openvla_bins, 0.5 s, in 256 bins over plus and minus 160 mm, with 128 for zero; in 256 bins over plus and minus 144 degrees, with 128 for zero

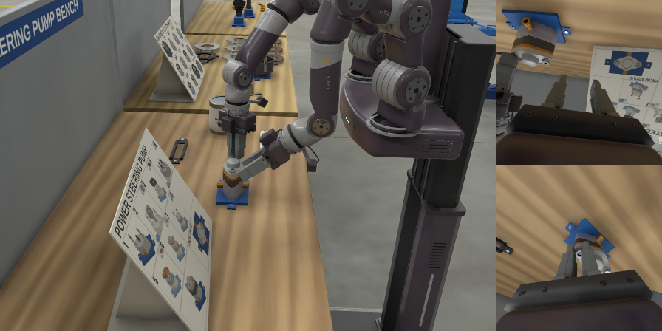R -34 -35 1413, -3 89 46, 77 32 -55, 15. L -4 8 1237, -76 49 43, -20 45 -87, 45. Base. Camera 729, 2 -89 -46

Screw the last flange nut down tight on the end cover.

128 128 127 128 143 135 82 128 128 128 128 128 128 123 128 128 128
